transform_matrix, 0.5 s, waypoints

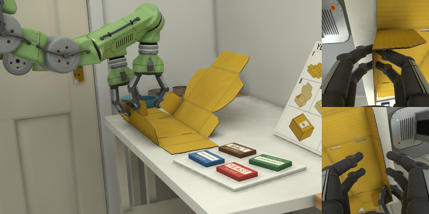R 469 -71 110, -9 1 -100, -97 21 9, 43, tips 18 -30 146, 18 29 147, -18 29 147, -18 -29 146. L 450 84 52, 10 -18 -98, 99 -3 10, 0, tips 18 6 145, 18 -7 146, -18 -6 146, -18 6 145. Base. Camera 10 -1593 467, 30 92 -23, 94 -33 -7
right matrix: -0.207 -0.974 -0.093 0.469 -0.978 0.207 0.011 -0.071 0.009 0.093 -0.996 0.110; gripper: 0.043; thumb: 0.018 -0.030 0.146; index: 0.018 0.029 0.147; middle: -0.018 0.029 0.147; ring: -0.018 -0.029 0.146
left matrix: 0.047 0.994 0.096 0.450 0.983 -0.029 -0.180 0.084 -0.176 0.103 -0.979 0.052; gripper: 0.000; thumb: 0.018 0.006 0.145; index: 0.018 -0.007 0.146; middle: -0.018 -0.006 0.146; ring: -0.018 0.006 0.145
base: 0.000 0.000 0.000

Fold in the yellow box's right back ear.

right matrix: -0.912 -0.411 0.010 0.569 -0.411 0.912 0.006 -0.180 -0.012 0.001 -1.000 0.112; gripper: 0.076; thumb: 0.018 -0.046 0.146; index: 0.018 0.047 0.147; middle: -0.018 0.047 0.147; ring: -0.018 -0.046 0.146
left matrix: 0.009 0.992 -0.130 0.455 0.985 -0.031 -0.168 0.084 -0.170 -0.126 -0.977 0.044; thumb: 0.018 -0.017 0.132; index: 0.018 0.026 0.123; middle: -0.018 0.028 0.124; ring: -0.018 -0.026 0.124
